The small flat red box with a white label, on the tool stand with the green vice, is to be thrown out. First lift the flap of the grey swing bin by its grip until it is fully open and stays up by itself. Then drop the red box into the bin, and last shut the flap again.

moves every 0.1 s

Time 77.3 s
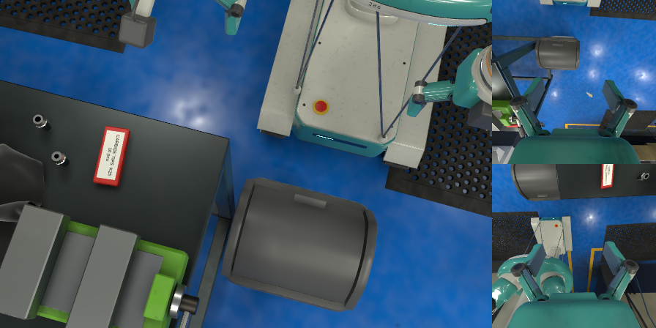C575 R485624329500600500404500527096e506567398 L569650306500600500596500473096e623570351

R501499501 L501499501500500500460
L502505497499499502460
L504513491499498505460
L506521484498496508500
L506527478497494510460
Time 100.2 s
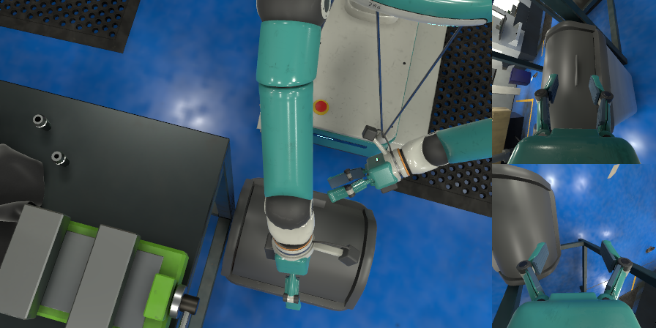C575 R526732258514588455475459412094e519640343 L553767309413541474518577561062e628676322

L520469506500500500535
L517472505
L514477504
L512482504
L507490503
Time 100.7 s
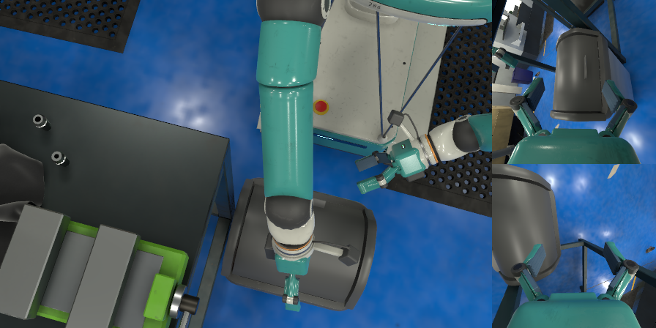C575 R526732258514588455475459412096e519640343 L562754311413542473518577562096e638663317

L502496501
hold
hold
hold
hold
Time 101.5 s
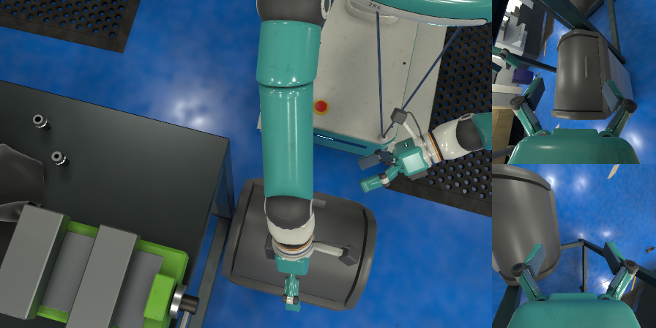C575 R526732258514588455475459412096e519640343 L563753312413541474518577562096e638662317

done
